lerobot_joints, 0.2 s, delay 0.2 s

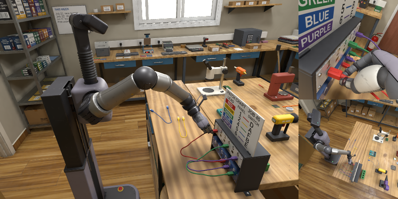R joints 128 12 26 90 85 64 -9, 610 -188 165, 57 -1 -82, -2 -100 0, 0, tips 9 37 103, 13 47 106, 6 38 53, -8 36 47. Torso joints 834. Base. Camera 252 -867 737, 8 88 -47, 99 -11 -4
{"j1.pos": 127.8, "j2.pos": 12.0, "j3.pos": 25.8, "j4.pos": 90.2, "j5.pos": 85.3, "j6.pos": 63.6, "j7.pos": -8.9, "grip.pos": 0, "thumb_x.pos": 9.2, "thumb_y.pos": 37.4, "thumb_z.pos": 103.4, "index_x.pos": 13.4, "index_y.pos": 47.3, "index_z.pos": 105.6, "middle_x.pos": 5.6, "middle_y.pos": 37.5, "middle_z.pos": 53.0, "ring_x.pos": -8.2, "ring_y.pos": 35.6, "ring_z.pos": 47.2, "t1.pos": 834.2, "forward.pos": 0.0, "left.pos": 0.0, "turn_left.pos": 0.0}

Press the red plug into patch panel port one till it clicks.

{"j1.pos": 126.2, "j2.pos": 11.3, "j3.pos": 26.2, "j4.pos": 87.0, "j5.pos": 85.3, "j6.pos": 62.9, "j7.pos": -10.4, "grip.pos": 0, "thumb_x.pos": 14.5, "thumb_y.pos": 52.2, "thumb_z.pos": 97.3, "index_x.pos": 16.7, "index_y.pos": 29.7, "index_z.pos": 97.9, "middle_x.pos": 5.6, "middle_y.pos": 37.4, "middle_z.pos": 53.2, "ring_x.pos": -8.2, "ring_y.pos": 35.6, "ring_z.pos": 47.1, "t1.pos": 834.3, "forward.pos": 0.3, "left.pos": 0.1, "turn_left.pos": 0.0}
